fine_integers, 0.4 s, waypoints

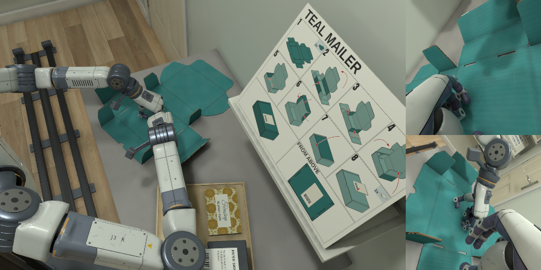R 512 -96 122, 28 2 -96, 28 95 10, 27, tips 15 25 125, 24 67 126, 6 68 125, -10 40 67, -21 39 60. L 572 54 -1, 1 -1 -100, -56 83 -1, 28, tips 16 -17 107, 16 -77 107, 6 -44 74, -10 -40 66, -21 -39 60. Base. Camera 170 -659 1096, 37 41 -83, 74 -67 0
51154,-9628,12197,4283,28319,864,2725,1499,2524,12463,2374,6693,12568,616,6806,12525,-993,4018,6656,-2139,3923,5977,57162,5433,-102,-9205,29949,-151,2820,1603,-1715,10651,1602,-7698,10745,610,-4373,7435,-975,-4025,6638,-2130,-3899,5962,0,0,0

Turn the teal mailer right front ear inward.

47407,-8264,12047,1123,27577,514,1462,1598,3413,12268,2373,5916,12467,614,6145,12423,-993,4018,6556,-2139,3923,5877,57038,5544,-1641,-9198,30046,-87,3230,1622,-1516,10736,1503,-8092,11044,612,-4380,7395,-987,-3997,6659,-2142,-3901,5951,2,-3,0
